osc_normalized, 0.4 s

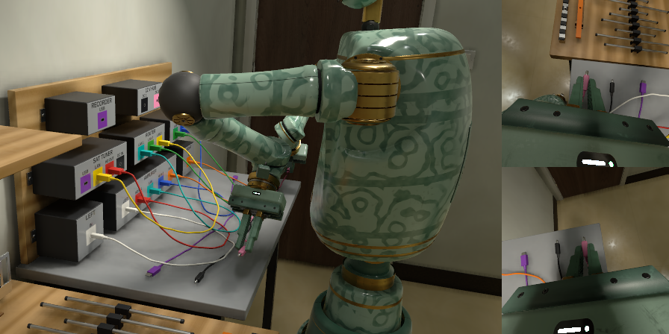R 268 -431 68, 5 -67 -74, -100 -5 -2, 10. L 265 218 89, 9 66 -74, 99 -14 0, 10. Base. Camera 82 1110 531, 19 -94 -29, -97 -22 7

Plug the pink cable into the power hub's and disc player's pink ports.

[0.315, 0.007, 0.098, -0.014, -0.002, 0.439, 1.00, 0.277, -0.396, 0.259, -0.006, 0.008, -0.420, 1.00, 0.000, 0.000, 0.000]
